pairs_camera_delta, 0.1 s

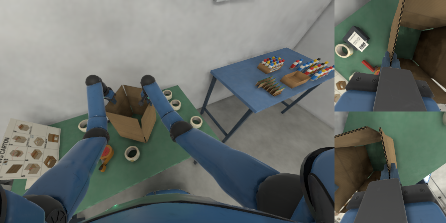R -116 -57 853, -7 44 90, 95 29 -7, 7. L -374 -68 867, 8 40 91, 96 21 -17, 7. Base. Camera 978, 0 -61 -80

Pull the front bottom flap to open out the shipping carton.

R: position x=+1 y=+2 z=-1 rotation rx=+0.1 ry=+0.2 rz=-0.3 grip=-7 | L: position x=+0 y=+0 z=-1 rotation rx=+0.5 ry=-0.4 rz=+0.1 grip=+27 | base forward=+0 left=+0 turn_left=+0.0
